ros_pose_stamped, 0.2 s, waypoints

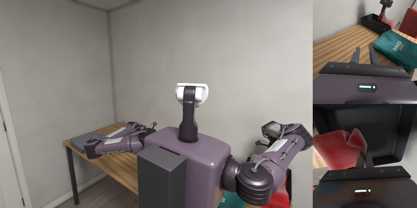R 668 -240 153, 12 0 -99, 99 2 12, 6. L 385 336 242, 61 -67 -42, -74 -67 0, 29. Base. Camera -453 -280 779, 73 64 -24, 65 -76 0
right_pose: {position: {x: 0.6681, y: -0.2403, z: 0.1531}, orientation: {x: 0.699, y: 0.713, z: 0.044, w: 0.041}}
right_gripper: {position: 0.0060}
left_pose: {position: {x: 0.3853, y: 0.3357, z: 0.2423}, orientation: {x: 0.770, y: -0.343, z: 0.493, w: 0.216}}
left_gripper: {position: 0.0287}
base: {forward: 0.0000, left: 0.0000, turn_left: 0.000}

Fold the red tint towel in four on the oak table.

right_pose: {position: {x: 0.6729, y: -0.2387, z: 0.1485}, orientation: {x: 0.699, y: 0.712, z: 0.049, w: 0.044}}
right_gripper: {position: 0.0040}
left_pose: {position: {x: 0.3854, y: 0.3359, z: 0.2422}, orientation: {x: 0.770, y: -0.343, z: 0.492, w: 0.216}}
base: {forward: 0.0000, left: 0.0001, turn_left: 0.000}
